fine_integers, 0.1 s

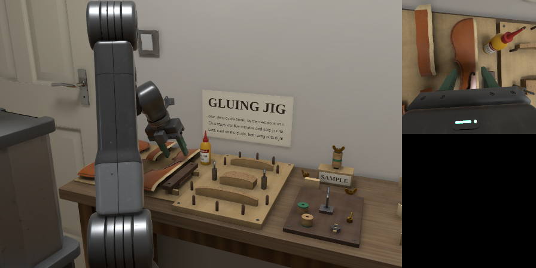R 557 208 55, 41 -14 -90, 14 -97 22, 58. Base. Camera -416 -460 507, 82 48 -31, 50 -86 -1
55728,20829,5538,28809,2776,5944,5756,0,0,0

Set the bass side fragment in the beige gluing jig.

55738,20771,5256,28817,2781,5941,5756,1,3,0
